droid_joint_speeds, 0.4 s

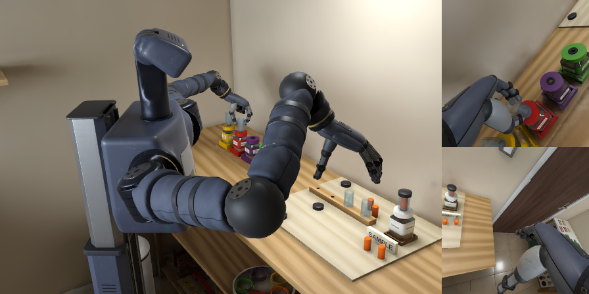R joints 110 45 -76 116 -100 97 -111, 486 -150 389, 0 0 -100, 100 0 0, 96, tips 15 -12 123, 21 106 124, 4 106 125, -13 107 122, -28 104 102. L joints 100 113 -100 51 119 -63 -57, 206 824 161, 2 0 -100, -98 -21 -2, 23, tips 15 -26 124, 24 -64 124, 6 -64 124, -10 -43 56, -22 -42 51. Torso joints 671. Base. Camera 323 -1098 857, -10 92 -39, 99 9 -5

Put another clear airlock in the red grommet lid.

[0.00, 0.02, 0.00, 0.01, 0.00, 0.00, 0.00, 0.00, 0.000, 0.000, 0.000, 0.000, 0.000, 0.000, 0.000, 0.000, 0.000, 0.000, 0.000, 0.000, 0.000, 0.000, 0.000, -0.04, 0.03, 0.07, 0.06, -0.03, 0.00, 0.05, 0.69, -0.006, 0.076, 0.025, 0.009, -0.037, 0.009, 0.001, -0.040, 0.012, 0.000, 0.000, 0.000, 0.000, 0.000, 0.000, 0.000, 0.000, 0.000, 0.000]
